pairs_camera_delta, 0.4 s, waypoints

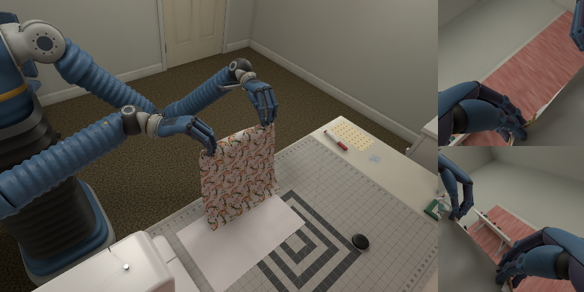R -24 6 765, 71 62 32, 66 -45 -60, 0, tips 15 36 144, 24 47 143, 6 45 144, -10 42 138. L 147 -78 864, 25 97 -4, -30 12 95, 0, tips 15 -33 144, 24 -44 143, 6 -45 143, -10 -42 138. Camera 827, 7 -70 -71

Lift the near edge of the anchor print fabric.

R: position x=+21 y=-48 z=-20 rotation rx=+0.0 ry=+0.6 rz=+0.7 thumb thumb_x=+0 thumb_y=+12 thumb_z=-1 index index_x=-2 index_y=-7 index_z=-3 middle middle_x=+0 middle_y=-6 middle_z=-3 ring ring_x=+0 ring_y=+0 ring_z=+0 | L: position x=+21 y=-48 z=-20 rotation rx=+0.0 ry=-0.8 rz=-0.7 thumb thumb_x=+1 thumb_y=-12 thumb_z=-1 index index_x=-3 index_y=+7 index_z=-3 middle middle_x=+0 middle_y=+4 middle_z=-2 ring ring_x=+0 ring_y=+0 ring_z=+0
